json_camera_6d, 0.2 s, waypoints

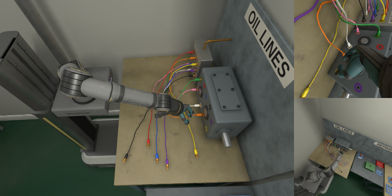R 204 103 788, 54 77 33, 48 -60 64, 11, tips 15 23 90, 15 56 91, 6 36 62. Base. Camera 810, -7 -54 -84
{"arm": {"position": [0.204, 0.103, 0.788], "rotation": [-0.692, 0.191, 0.696, 0.477, -0.603, 0.640], "gripper": 0.011, "thumb": [0.015, 0.023, 0.090], "index": [0.015, 0.056, 0.091], "middle": [0.006, 0.036, 0.062]}, "base": [0.000, 0.000, 0.000]}

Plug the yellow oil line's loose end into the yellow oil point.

{"arm": {"position": [0.194, 0.163, 0.751], "rotation": [-0.441, -0.090, 0.893, 0.830, -0.420, 0.368], "gripper": 0.011, "thumb": [0.015, 0.023, 0.090], "index": [0.014, 0.056, 0.091], "middle": [0.006, 0.036, 0.062]}, "base": [0.000, 0.000, 0.000]}
